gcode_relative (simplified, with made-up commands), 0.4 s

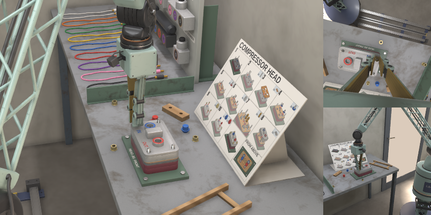R 184 -715 108, 0 0 -100, 82 -57 0, 17. Base. Camera -591 392 930, 45 -74 -50, -84 -54 3

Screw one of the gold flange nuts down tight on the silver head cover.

G91 G1 X0.0 Y0.0 Z0.0 A0.0 B0.0 C-22.0 S9.5
